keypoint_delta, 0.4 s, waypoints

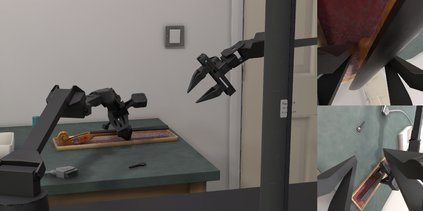R 105 258 1538, -74 65 -16, -63 -76 -14, 40. L -112 432 1768, 29 78 56, -28 -49 83, 40. Camera 461, 0 18 98, 100 1 0

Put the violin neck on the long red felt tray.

R500500500 L497491501497492510502503496
